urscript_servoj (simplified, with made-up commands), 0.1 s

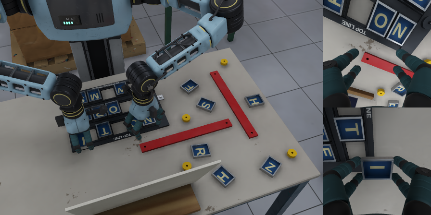R joints 93 22 -102 97 -89 78 -115, 447 -33 72, 1 0 -100, 98 18 1, 55, tips 19 -35 131, 19 36 131, -19 36 131, -19 -35 131. L joints 100 47 -111 114 92 -75 12, 422 161 72, -1 -1 -100, -59 81 0, 66, tips 19 41 131, 19 -41 131, -19 -41 131, -19 41 131. Torso joints 706. Base. Camera 1016 137 900, -62 8 -78, 13 99 0
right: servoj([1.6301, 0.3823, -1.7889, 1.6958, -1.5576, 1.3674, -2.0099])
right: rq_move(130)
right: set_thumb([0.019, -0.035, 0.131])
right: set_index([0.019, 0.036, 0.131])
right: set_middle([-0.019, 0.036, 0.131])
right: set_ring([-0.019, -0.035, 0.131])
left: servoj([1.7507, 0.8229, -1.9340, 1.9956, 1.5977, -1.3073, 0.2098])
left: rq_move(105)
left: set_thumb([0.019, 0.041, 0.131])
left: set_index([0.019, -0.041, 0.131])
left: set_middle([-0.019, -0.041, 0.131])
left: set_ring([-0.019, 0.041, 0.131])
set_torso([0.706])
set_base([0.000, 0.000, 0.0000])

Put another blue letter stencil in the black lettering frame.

right: servoj([1.6484, 0.3471, -1.8020, 1.9539, -1.5788, 1.3541, -1.7277])
right: rq_move(164)
right: set_thumb([0.019, -0.032, 0.131])
right: set_index([0.019, 0.031, 0.131])
right: set_middle([-0.019, 0.032, 0.131])
right: set_ring([-0.019, -0.032, 0.131])
left: servoj([1.7424, 0.9027, -1.9397, 1.8032, 1.6193, -1.3208, -0.5321])
set_base([0.000, 0.000, 0.0001])
